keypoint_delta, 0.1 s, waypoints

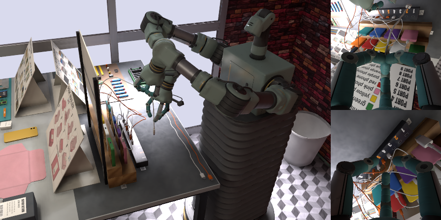R -21 929 1223, -30 93 -20, -79 -36 -50, 30, tips 0 -23 147, 20 11 146, -20 11 146. L -58 727 1123, -29 90 33, 64 44 -63, 0, tips 0 7 134, 7 -4 134, -6 -5 134. Base. Camera 1116, 2 59 81, 100 -3 0

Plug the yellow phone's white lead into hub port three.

R521493461501501507493503520t500500499i501500500m499500500 L500500500503502497497498502t500493495i492505494m508505494 B500500500
